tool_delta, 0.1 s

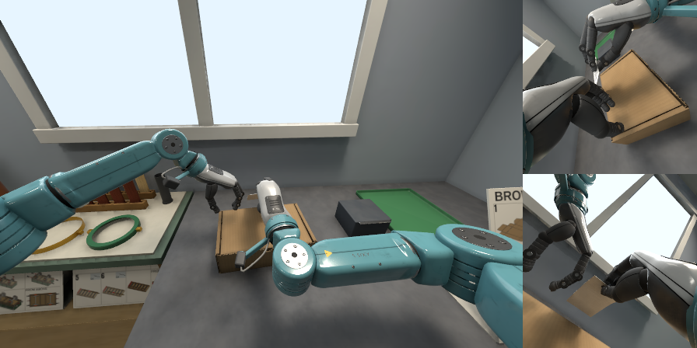R 0 277 393, -14 50 85, -8 -86 50, 0, tips 15 43 123, 21 53 125, 4 54 125. L -102 324 396, 1 100 0, -94 1 -33, 36, tips 15 -22 125, 21 -72 125, 4 -73 126. Base. Head 0 29. Camera 1257, 0 48 88, 100 0 0

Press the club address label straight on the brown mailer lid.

R500500500500500500500t501512495i499491496m500496498 L500500500500500500501t500500500i500500500
